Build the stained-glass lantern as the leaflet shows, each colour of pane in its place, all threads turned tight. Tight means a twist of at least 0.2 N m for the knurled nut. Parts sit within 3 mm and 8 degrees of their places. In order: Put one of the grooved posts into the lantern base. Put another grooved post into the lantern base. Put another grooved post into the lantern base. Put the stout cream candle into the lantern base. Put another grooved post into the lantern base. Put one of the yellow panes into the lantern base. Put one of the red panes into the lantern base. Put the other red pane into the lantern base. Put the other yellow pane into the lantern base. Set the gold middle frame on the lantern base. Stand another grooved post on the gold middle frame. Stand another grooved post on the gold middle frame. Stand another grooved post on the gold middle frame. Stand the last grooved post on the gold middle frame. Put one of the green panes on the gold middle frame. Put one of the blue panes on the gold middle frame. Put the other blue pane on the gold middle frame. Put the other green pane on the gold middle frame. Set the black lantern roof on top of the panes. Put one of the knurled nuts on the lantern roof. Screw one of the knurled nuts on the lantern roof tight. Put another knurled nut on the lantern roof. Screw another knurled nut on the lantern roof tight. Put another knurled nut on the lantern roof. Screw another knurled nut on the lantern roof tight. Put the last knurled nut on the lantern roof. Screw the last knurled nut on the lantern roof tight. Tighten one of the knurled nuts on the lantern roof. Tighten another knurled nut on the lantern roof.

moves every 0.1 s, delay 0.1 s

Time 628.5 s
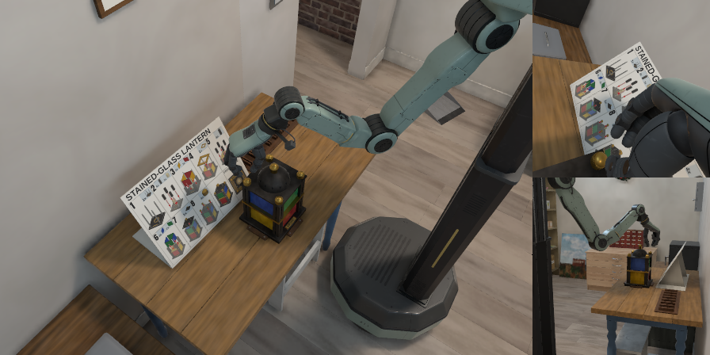C553 R488750454501600500401501484020t520539647i530578649m508577649r487549576e587738481

R500508500500496500500
R500508501500496500500
R500507501499497500500
R500505500499498500500
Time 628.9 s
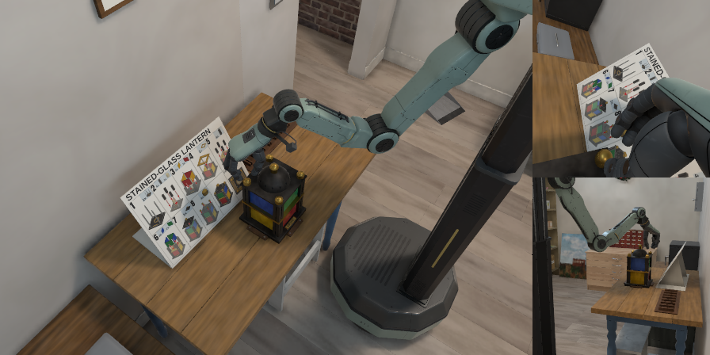C553 R488754454500600500403500477029t519533649i530580650m508580649r487548580e589739482

R500503500500498500500
hold
R500501500
hold
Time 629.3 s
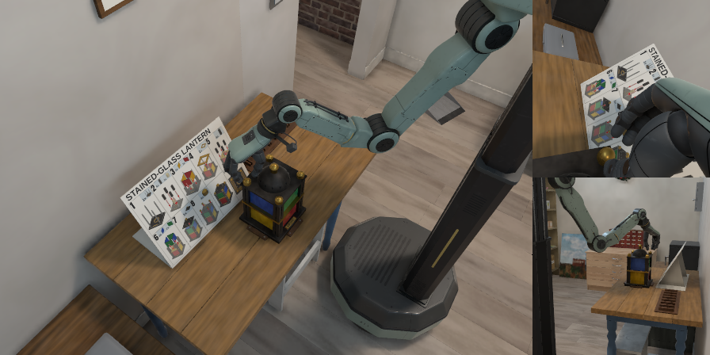C553 R488755454500600500403500475030t519532649i530581650m508581649r487548580e589740483

hold
hold
R500503499
R500508499
R501512500
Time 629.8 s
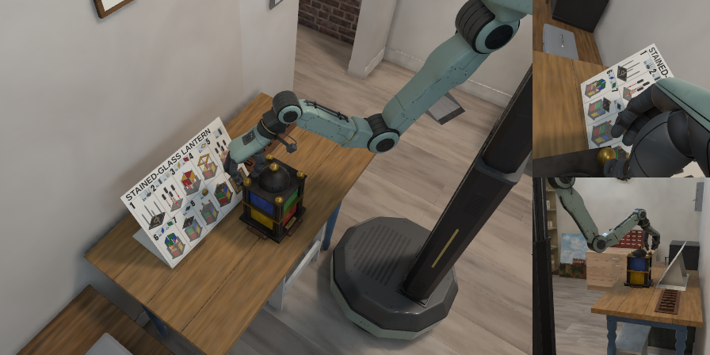C553 R488756454500600499403500475030t519532649i530581650m508581649r487548580e590740483

R501513500
R500511500
R500508500
R500504500
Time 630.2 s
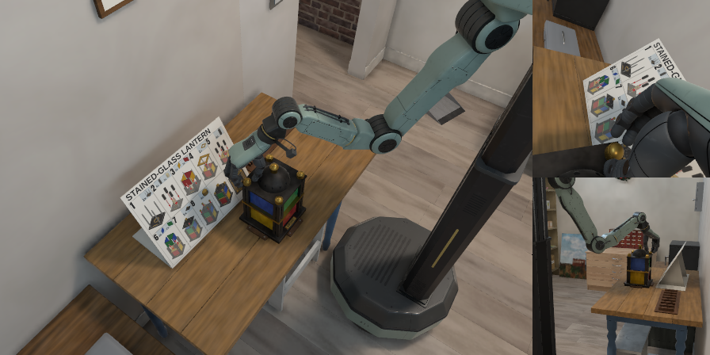C553 R488761454500600500403500475030t519532649i530581650m508581650r487548580e592741483

hold
R500501500t500503500i500498500m500499500
Rt500506500i500495500m500496500
Ri500495500
Rt500505500i500495500m500496500
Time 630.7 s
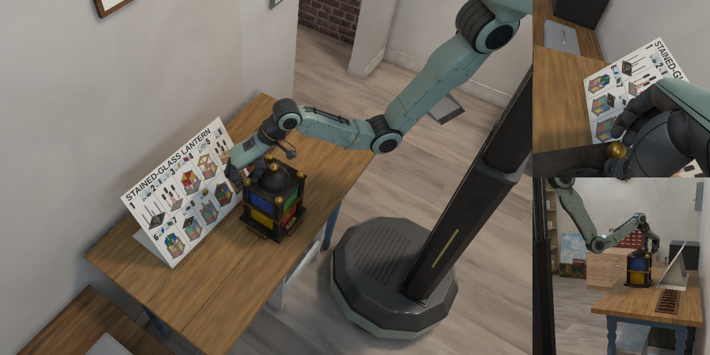C553 R488762454500600500403500475026t519534649i530578650m508579650r487548580e592741483

Rt500506500i500495500m500496500
Ri500495500m500496501
Rt500508499i500493499m500495500
Rt500510499i500492499m500494500
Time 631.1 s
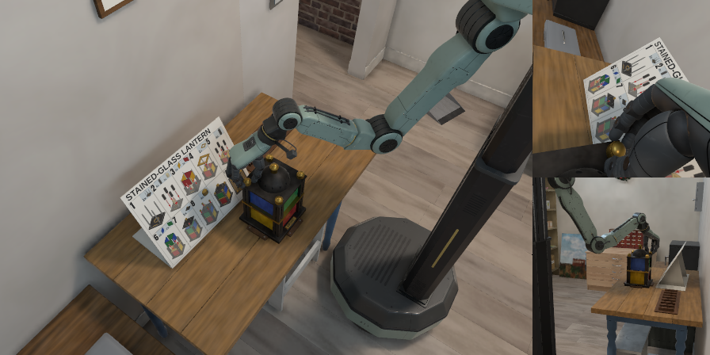C553 R488762454500600499403500475021t519535650i531574651m508575650r487548580e592741483

Rt501509498i499496499m500497499
Rt502520494i498491497m500492496r500500497
Rt503529490i497486495m499487494r500500496
Rt504532488i497485494m499486493
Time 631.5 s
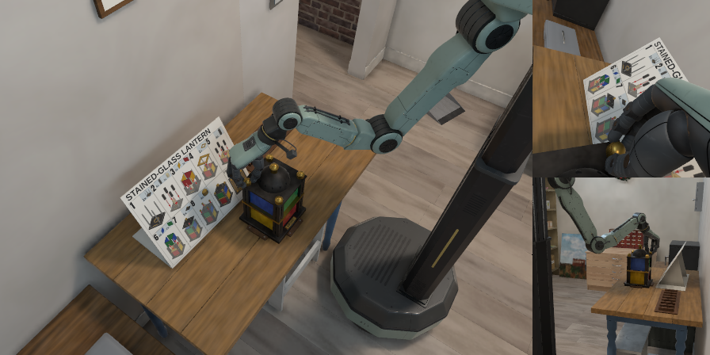C553 R488762454500600500403500475013t519539649i531570650m508572650r487548579e592741483

R500502500500502500500i497487495m499486494r500500497
R499502500500516500500m500486494r500500497
R499502501500530499500r500500497
R499502501500536499500r500501497
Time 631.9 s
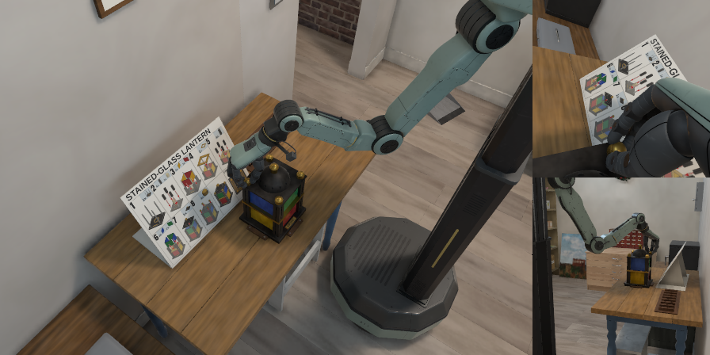C553 R488762453500600499401499485009t519541649i531568650m507572650r487549574e593741482

R499502502501538499500r500501497
R499502503501539499500t510529489m499483492r500501497
R499502503500539499500t508528489r500501497
R500502504500540499500
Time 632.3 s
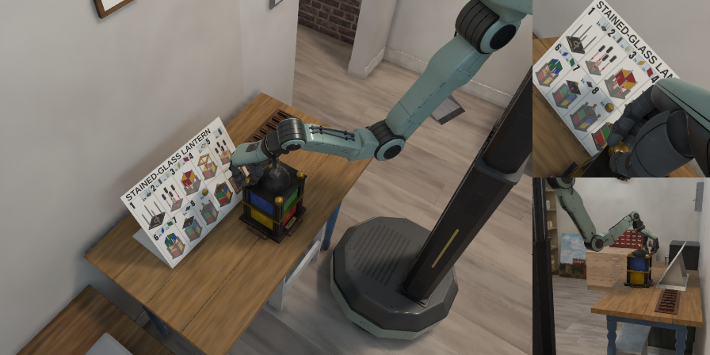C553 R488762453500600500408500539007t516543648i531564649m508574651r487550570e591739475

R501503505501539499500m499482492r500501498
R502503505501527499500
R503503506501511499500
R503503506t499520492m498479491r500501499
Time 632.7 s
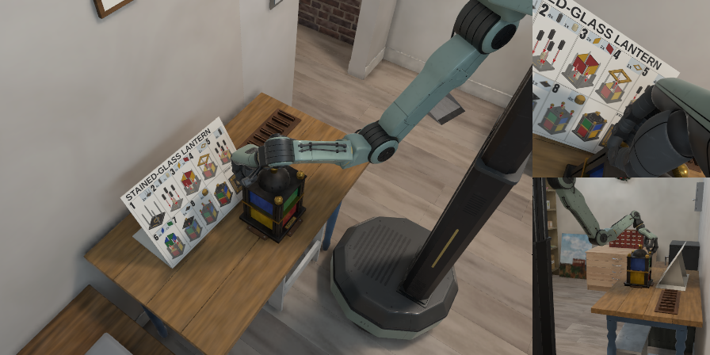C553 R487762452499600499439500579000t523549646i529559647m509577652r487551568e583732467

hold
R501499502500500500500
Ri500498499
Rt500519492i500499500m500479491
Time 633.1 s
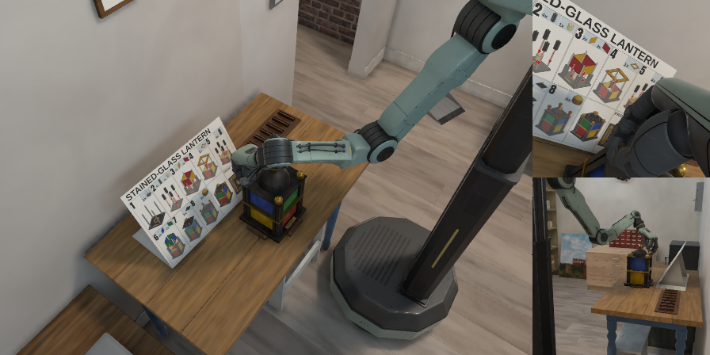C553 R487761452499600499440500580000t523551646i528557646m507577652r486552567e583732466

hold
hold
R501503502i499496499m499477490
Rt499518492i499496499
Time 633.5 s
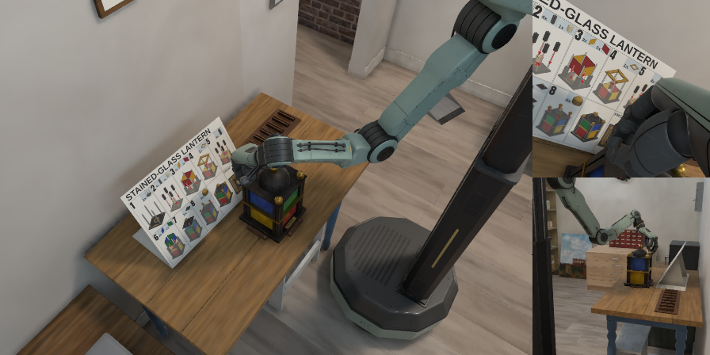C553 R487761452499600499440500580000t524551646i529558647m508578653r486552567e583732467

R500500501500500500500t498518491i499497498m499477489
Ri500498498
Rt498517491
Ri500497498
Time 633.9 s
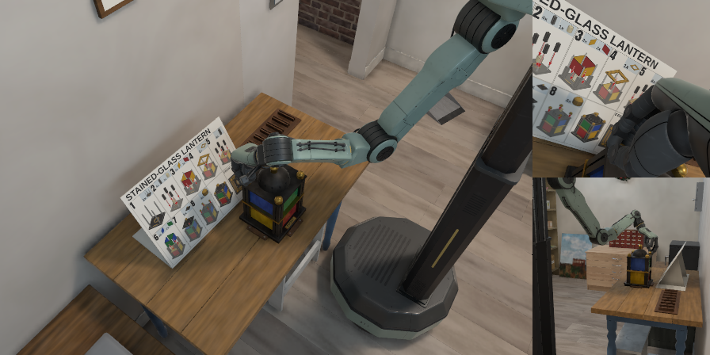C553 R487761452499600498440500580000t523550646i530561647m507578653r486552567e583732467

R500499500500500500500t498516491i499497498
Ri499497499
R501499500i499497499
Rm500478490
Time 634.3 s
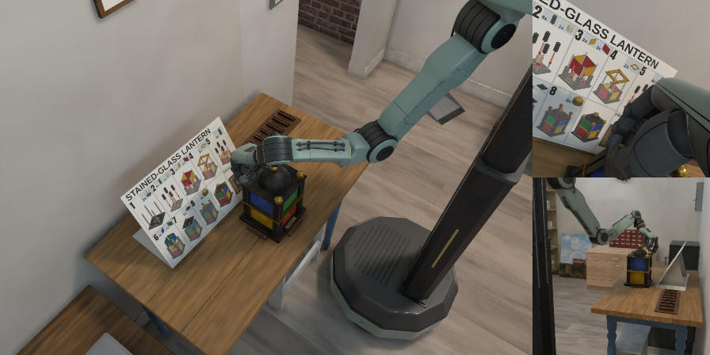C553 R487761453499600498440501580002t523549645i530562647m507577653r486552567e582732467

Rt498513493i500498499m500481492
Rt498503497i501502500m500492497
Rt498495499i502505501m499500500
Rt498495500i501505502m499501500
Ri500503501
Rt500498501m500500499
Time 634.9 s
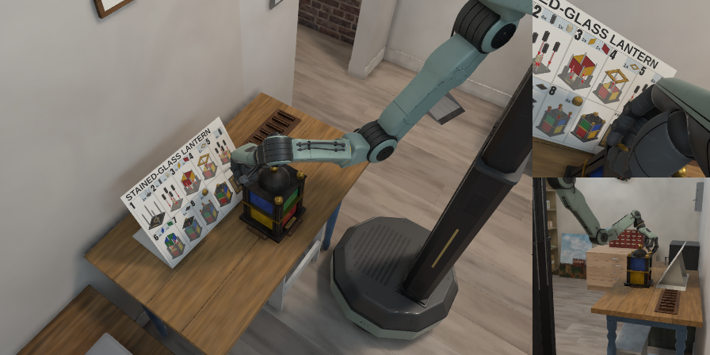C553 R487761453499600498440501580009t522545644i532566648m507579653r486552567e583732467

Ri500501499m500501499
Rt500494501i500507500m500503498r500499502
Rt499490502i500512501m501504497r500497507
Rt498490503i500511502m501501498r500497508
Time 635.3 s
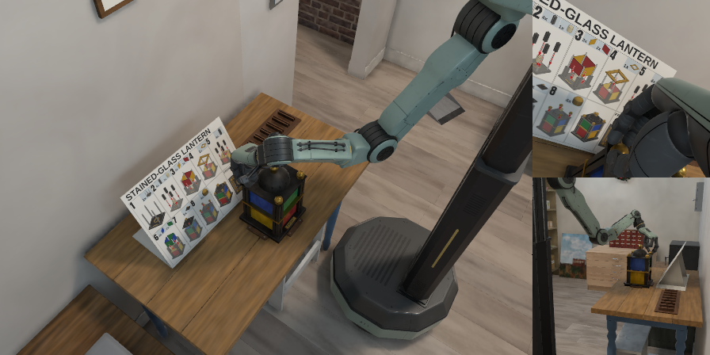C553 R487761452499600498440501580015t522542645i532569648m507582652r487552567e583732467

R500500500i499507501m501499499r500498508
Rt499497502m500498500r500500506
Rm500498500r500500504
hold
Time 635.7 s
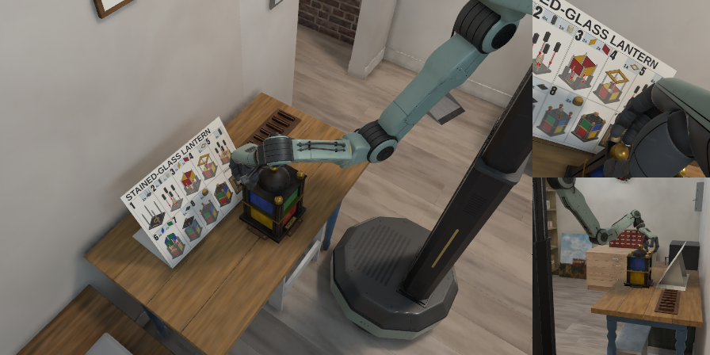C553 R487761452499600498440500580031t520532648i531581650m508582650r487548578e583732467

hold
R503506505501501499500
R506511510502501498500
R506510509502501498500
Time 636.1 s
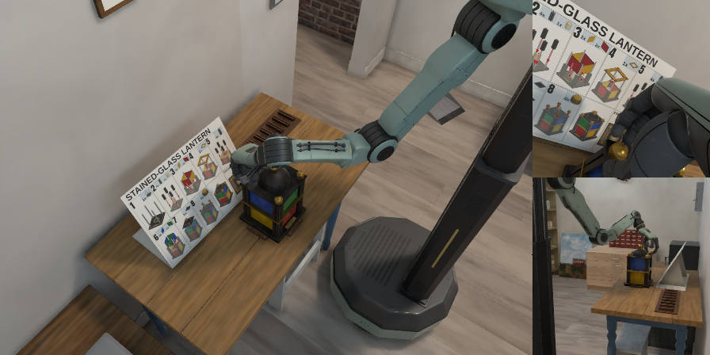C553 R488762454500600499441500581031t520531649i531581650m508581650r487548579e583732467

R504509507502501498500
hold
R501509502501497499500
R500509501501483499500t499504499i500498499m500498499r500500499
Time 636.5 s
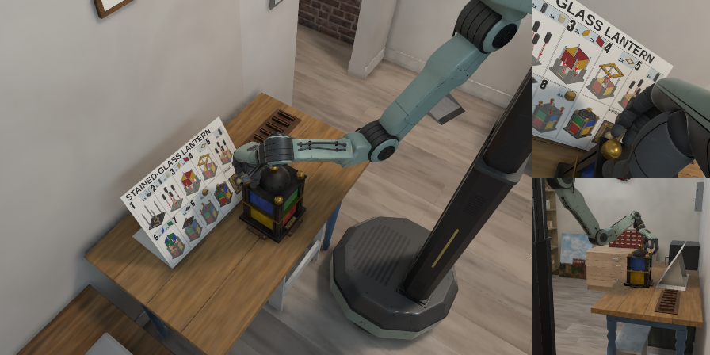C553 R489762456501600500441500581031t520531648i531581650m508581650r487548579e583733468

R500509501501469499500t500508499i499496499m500496499r500500496
R501509501501463499500t500509498i499496499m500496499
R500508501501461500500t500509498i499496499m500497499r500500496
R499508501500462500500t500504500i500497500m500499500r500500497
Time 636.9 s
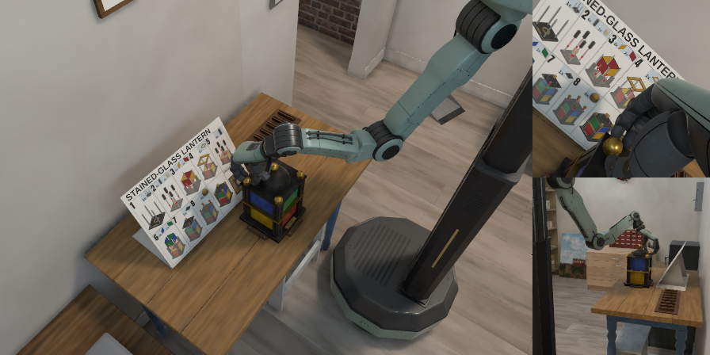C553 R489763456502600501411501546020t521538647i530578649m508576648r487548576e589738473

R500507500500463500500t499499501i500499500m500502501r500500497
R500508499500463500500t498495501i501500500m500504501r500501497
R501508499499463500500t497496501i501497500m500502501r500501499
R501508500500475500500t497504499i500493499m500497499r500501501
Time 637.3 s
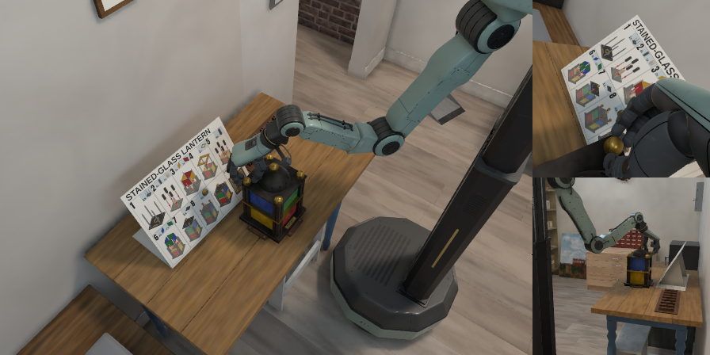C553 R489763456501600501400501492024t523538647i531582650m508578649r487549572e593741481

R501507501500490500500t499514496i499489497m500491497
Rt501523493i498485496m499487496r500501499
R501507500500500500500r500501497
R501507500501513499500i497487497
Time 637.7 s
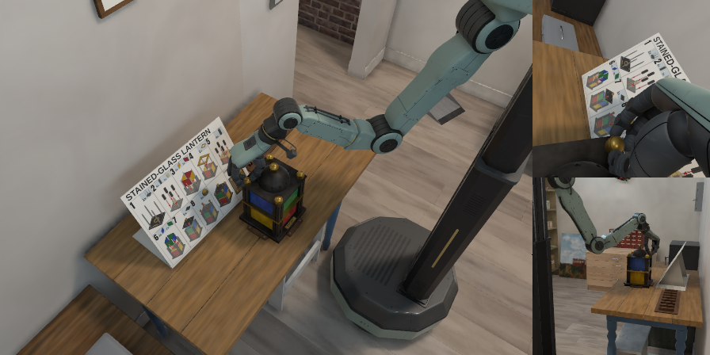C553 R489763456501600501403501476009t519545645i531577649m507569647r487550572e592741484

R500509500501528499500t503516494i497486496m501496498r500501497
R499510499501535499500t503513496m501497499
R499510499501537499500i498485495m500497499r500501498
R499510500501538500500t505510498i498484496
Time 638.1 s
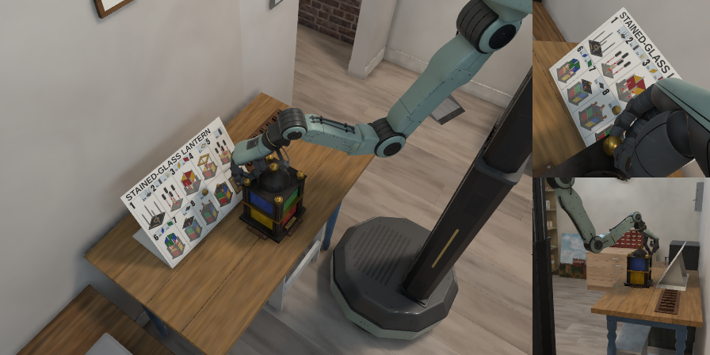C553 R489762456501600501402501518000t516552642i531577650m508565645r487551568e593741480

R499511501502539500500t506511497m500497500
R499511501502539499500t507511497i497485496m500496500
R500511501501539499500t508513496i497484495m500496499
R500511500501529499500
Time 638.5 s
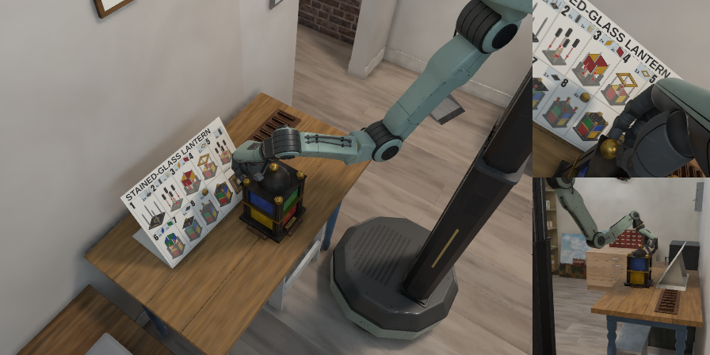C553 R489762456501600501428500570000t513554643i532574650m508564646r487552568e587736471

R499511499501513499500t508512496i497485495m500494497
hold
hold
R498502499500500500500m499491496
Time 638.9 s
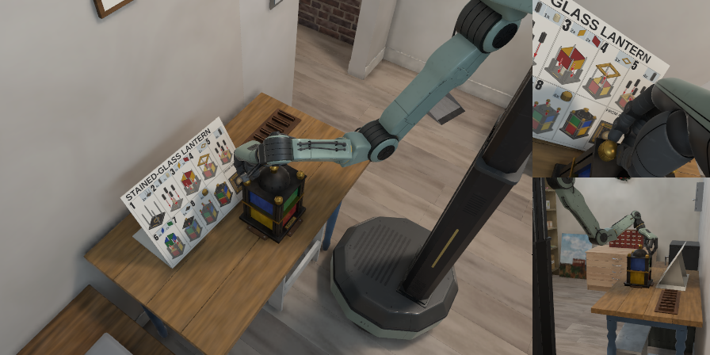C553 R489762457501600501443500582000t514555642i532571649m508566648r487552568e583732468

hold
Rt507512496i497487496
Rt508513496
R499500499500500500500m499490496
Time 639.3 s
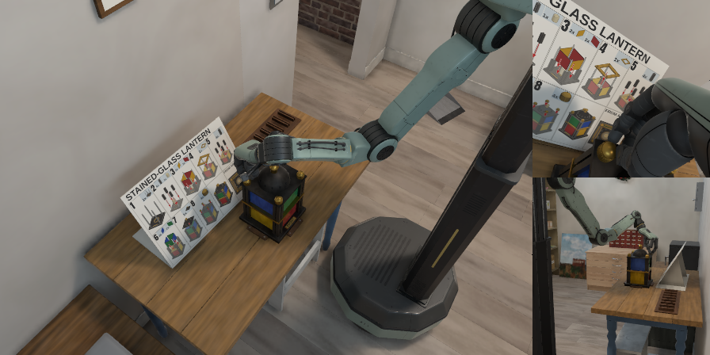C553 R489762457501600501443500582000t514555643i531569650m508566648r487552568e583732468

R499501499t507514495i497486495
Rm499489495
Rt507514494i498487495
Rm500490495
Rt507508496i498491496m500494497r500499501
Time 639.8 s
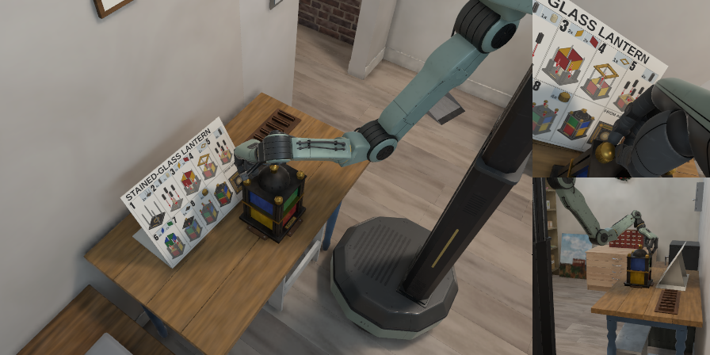C553 R489761457501600501443500582000t515555644i531568650m507566649r487552568e583732468

Rt505492501i499501499m500505500r500498506
Rt505478504i500510501m500513502r500497508
Rt504474505i500511501m500514502r500499507
Rt505473506i501511501m501511502r500499506
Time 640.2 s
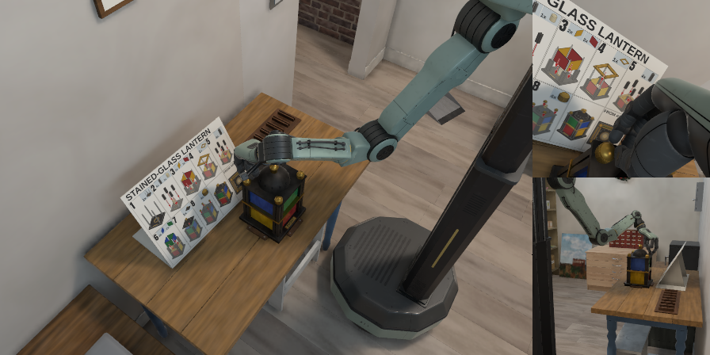C553 R489761458501600501443499582005t515550643i530574650m507575650r487549574e583732468

Rt507476505i500505500m501505500r500499505
hold
Rt500501500m500500499r500500501
Rt498507500
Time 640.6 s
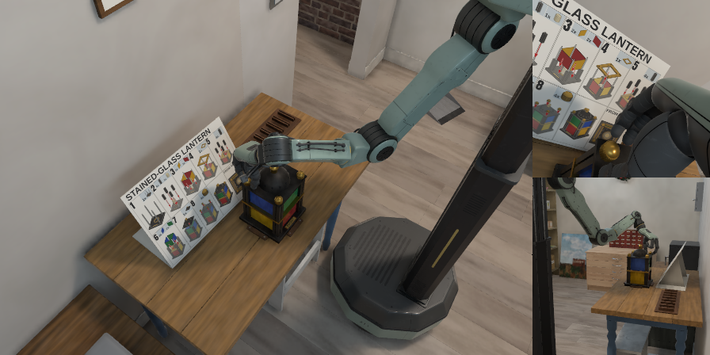C553 R489762456501600501443500582040t522523649i531581650m508582650r487548580e583732468

R501499502t498507499m500499500
Rt499505500
R500500499
hold
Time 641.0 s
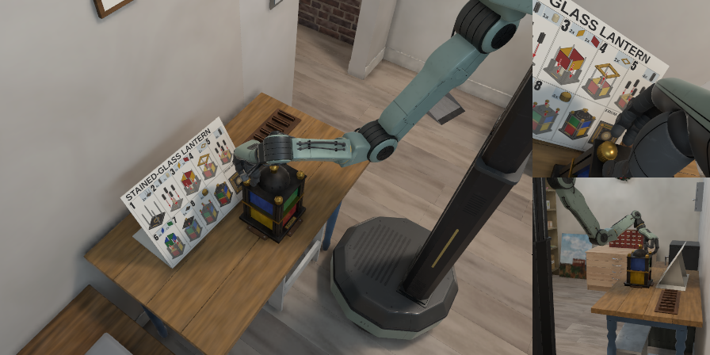C553 R489762457501600501443500582031t520531649i530581650m508581650r487548580e583732468

hold
R500500499
R500499498500498500500
R500492499500493500500
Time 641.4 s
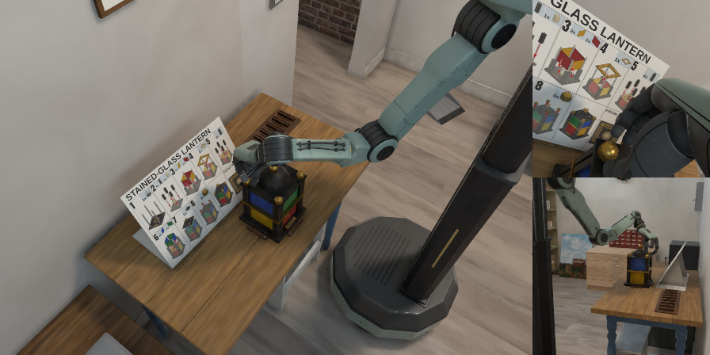C553 R489762456501600501443500582031t520531649i530581650m508581650r487548580e583732467

R500484501500487500500
R499483506500484500500
R499487511500483500500
R499493516499483500500
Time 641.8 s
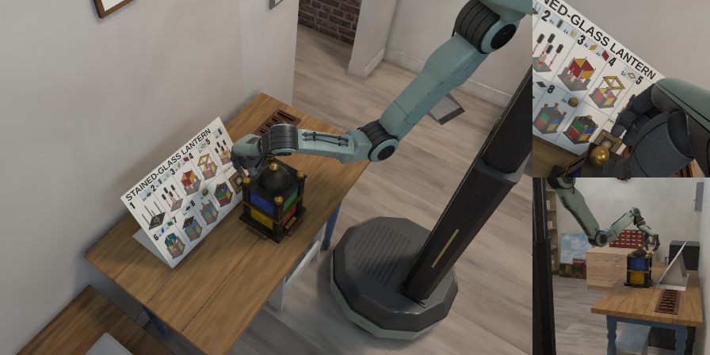C553 R489755458501600502427499569030t520532649i530581650m508581650r487548580e584734469

R499497519499483500500
R501499520500483500500
R502498519500482500500
R505499518499482500500
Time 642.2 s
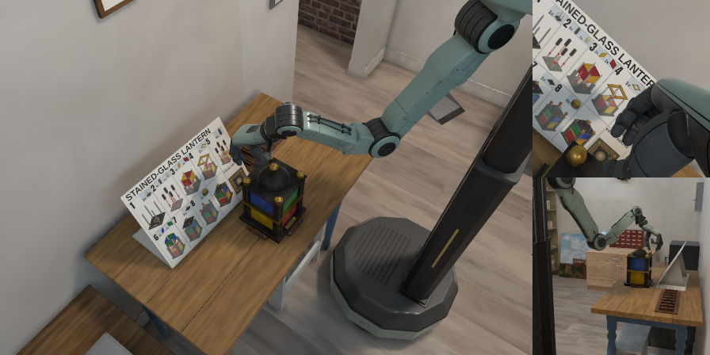C553 R489754466501600502412500547030t520532649i530581650m508581650r487548580e588738477

R506499516499483500500
R509499514500483500500
R511499512500483500500
R513499511499483500500
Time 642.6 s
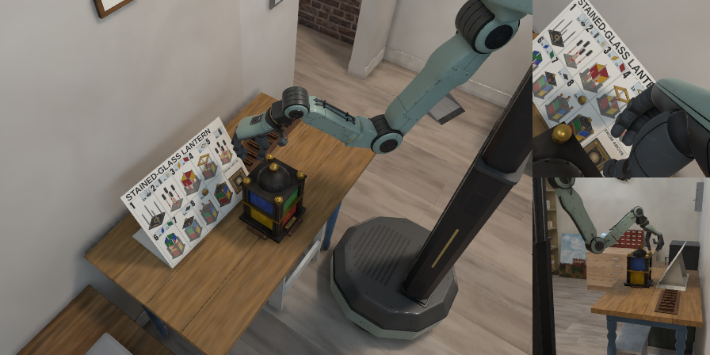C553 R492753473500600501402500521030t520532649i530581650m508581650r487548580e593741484

R515499510499483500500
R517499508499482500500
R518500506499482500500
R517501505500483499500
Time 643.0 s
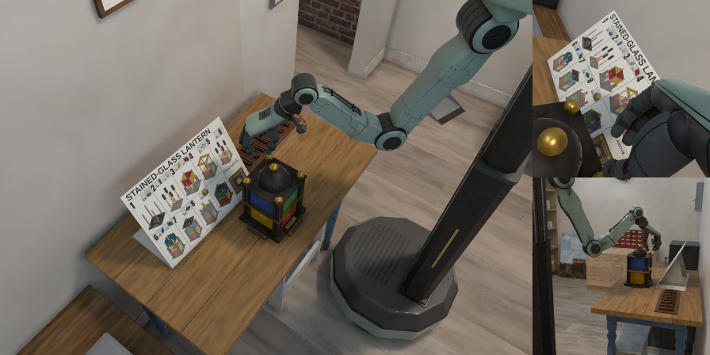C553 R499753477500600500400500493030t520532649i530581650m508581650r487548580e598745489

R516505503500483499500
R511509502499484499500
R506513502499485499500
R502512501499489500500
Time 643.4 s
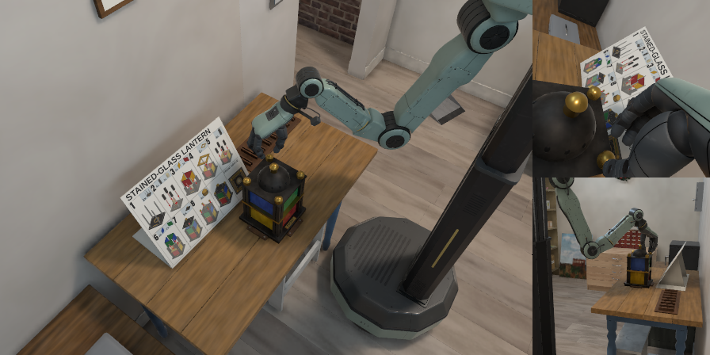C553 R505756478500600500405500468030t520532649i530581650m508581650r487548580e602746493

R500508501500493500500
R500504500
hold
hold
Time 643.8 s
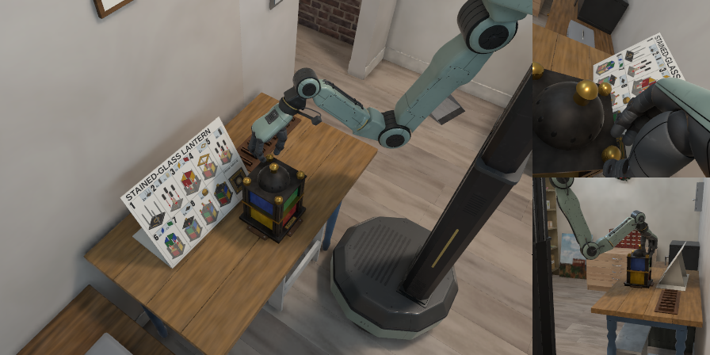C553 R505759478500600500409500459030t520532649i530581650m508581650r487548580e603747494

hold
R500503501
R501507502499501500500
R501509502
R500508501
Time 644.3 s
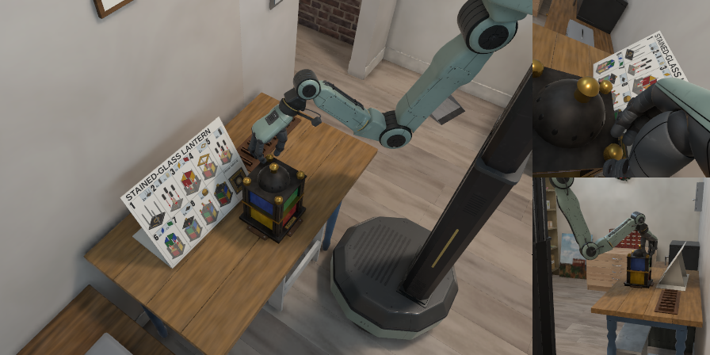C553 R505761479500600499408500460030t520532649i530581650m508581650r487548580e604747494

R500505500
hold
hold
Rt500502500i500498500m500498500
Rt500505500i500495500m500494500
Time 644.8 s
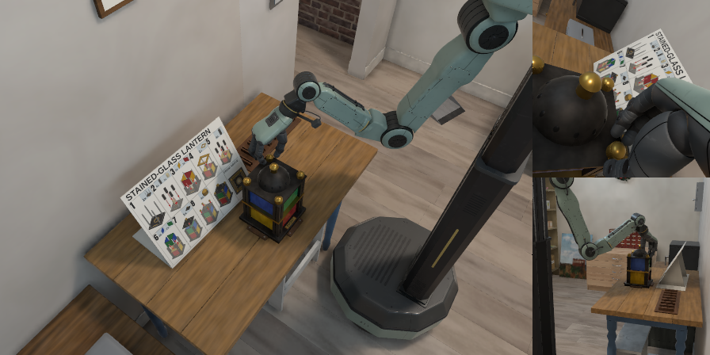C553 R505762479500600499408500460030t520532649i530581650m508581650r487548580e605748494

Rt500505500
Rt500505500i500494500m500494500
Rt500506500i500495500m500494500
Rt500506500i500494500m500494500
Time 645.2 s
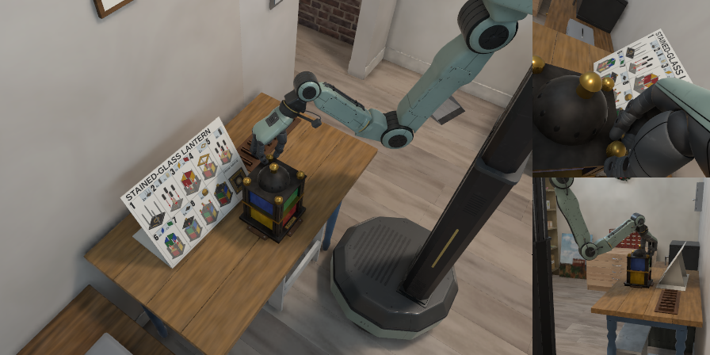C553 R505762479500600499408500460021t520535649i531575650m508575650r487548580e605748494

Rt499508499i500494500m500493499
Rt499510498i500492499m500492498
Rt499512498i500491499m500491498
Ri499490498
Ri499495498m500491498
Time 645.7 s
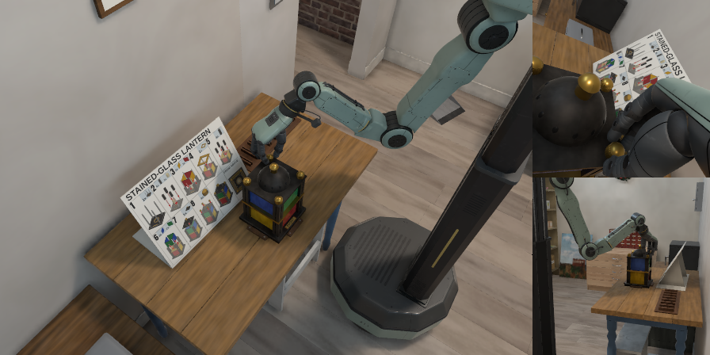C553 R505762479500600499408500460020t520533651i533571652m508572652r487548580e605747494

Rt499514498i498495498m500490498
hold
Rt500516498
Rt500517498
Rt500518496i498492498m499490496r500500499
Rt502528491i497487496m499485493r500500497
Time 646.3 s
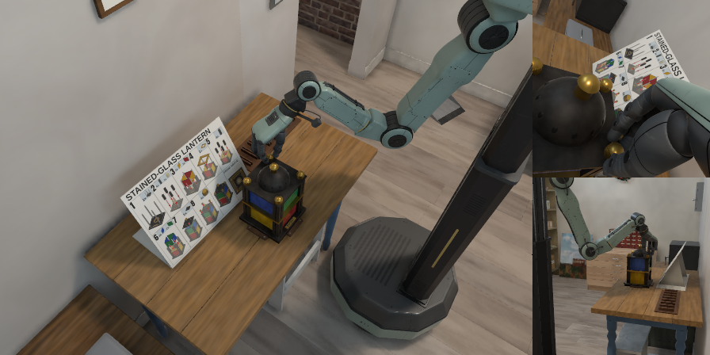C553 R505761479500600500408499460019t519534652i532572652m509572653r487548580e605747494

Rt503538486i496482494m498480490r500500496
R502504500500502499500t504541485i496481493m498480490r500500496
R502504500500516499500m498479490r500500497
R501503500500530499500r500500497
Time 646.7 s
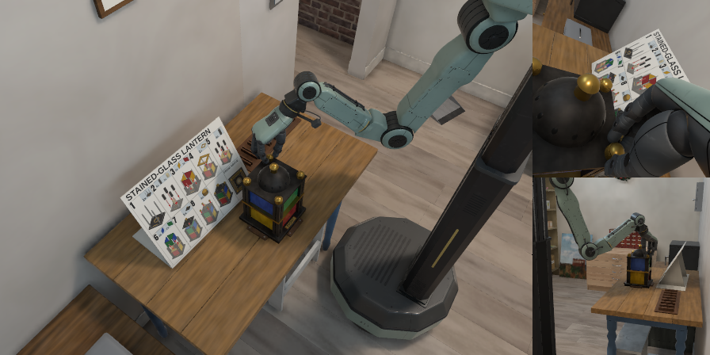C553 R505762479500600499407499464018t517534651i531571651m508572652r487548575e605748494

R501503501501536499500m499479490r500500497
R501503501501538499500r500501497
R501503502500539499500r500501497
R500503500500539499500r500501497
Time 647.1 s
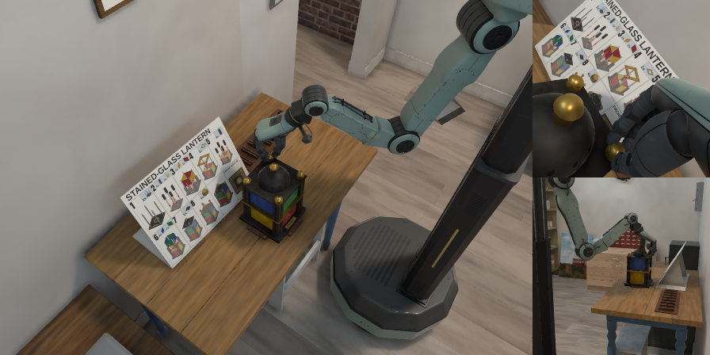C553 R505762479500600500402500518005t511543649i531566650m507568651r487549571e609749490

R500503499500539499500r500501497
R500502498500538499500r500501498
R500502498501526499500
R501502498500511499500t516519493r500502499
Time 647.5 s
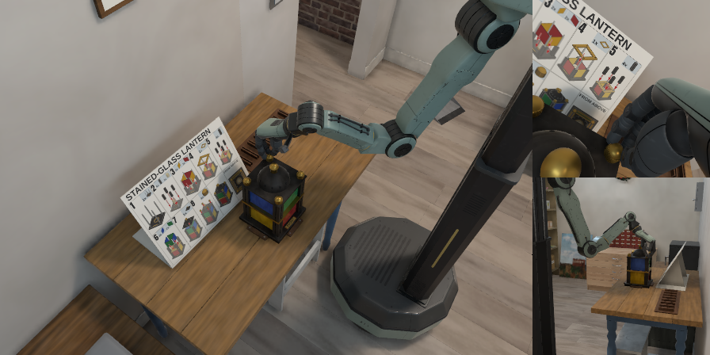C553 R505762480499600500426500568000t507559643i531566650m508566651r487550568e604747484

hold
hold
R501499499500500500500
hold
R501500498
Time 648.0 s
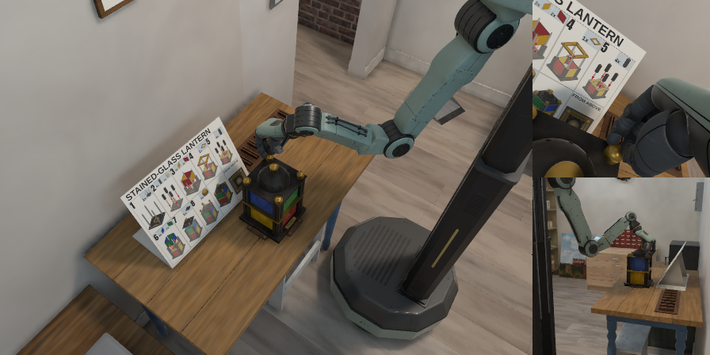C553 R505762480499600500430499571000t506560642i531567650m508565650r487552567e602746483

hold
R501500500500500500500
hold
R501500499t515512495m499486492
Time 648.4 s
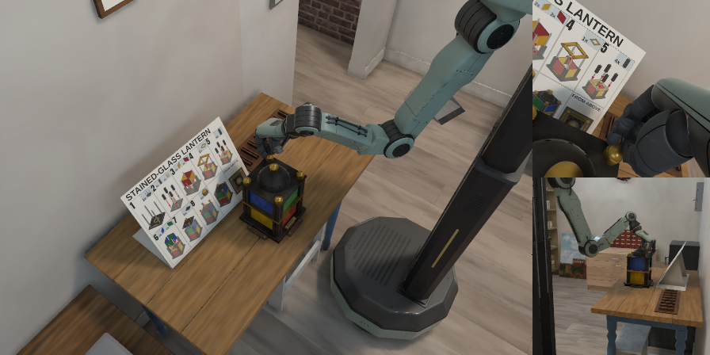C553 R505762480499600500430499571000t507560642i531566650m508566651r487552567e602746483

Rt515511495m499486492
Rt512511495m499486493
Rt512502498i498492496m500493496r500499502
Rt508483503i500506500m500504498r500498506
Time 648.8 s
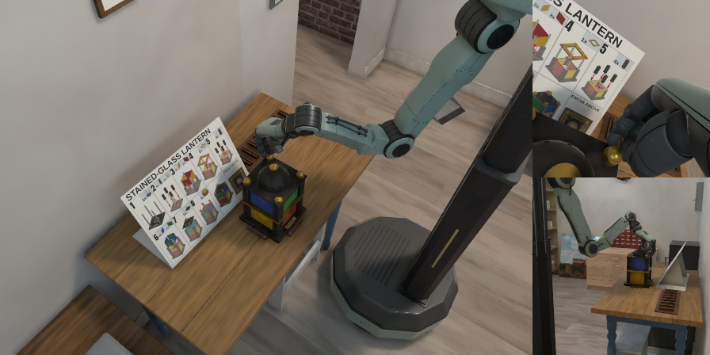C553 R504761480499600500430499571000t508562640i531566650m507569652r487552567e602746483

Rt507470506i501514501m500512500r500497510
Rt507468507i501514501m500513501r500499508
Rt509467508i499509500m500510501r500499506
Rt510475506
